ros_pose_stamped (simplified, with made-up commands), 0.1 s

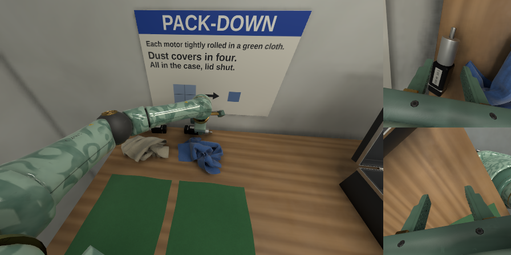R 341 -317 193, 0 0 -100, -99 10 0, 58. L 690 204 65, 46 13 -88, -85 -23 -48, 47. Base. Head 23 40. Camera 165 33 533, 70 30 -65, 39 -92 0
right_pose: {position: {x: 0.3407, y: -0.3173, z: 0.1928}, orientation: {x: -0.671, y: 0.742, z: 0.001, w: 0.001}}
right_gripper: {position: 0.0579}
left_pose: {position: {x: 0.6899, y: 0.2043, z: 0.0654}, orientation: {x: -0.770, y: 0.589, z: -0.148, w: 0.195}}
left_gripper: {position: 0.0472}
base: {forward: 0.0000, left: 0.0000, turn_left: 0.000}
head: {pan: 0.400, tilt: 0.702}

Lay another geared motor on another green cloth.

right_pose: {position: {x: 0.3406, y: -0.3171, z: 0.1929}, orientation: {x: -0.671, y: 0.742, z: 0.001, w: 0.001}}
left_pose: {position: {x: 0.6935, y: 0.2045, z: 0.0598}, orientation: {x: -0.768, y: 0.592, z: -0.149, w: 0.194}}
head: {pan: 0.398, tilt: 0.701}
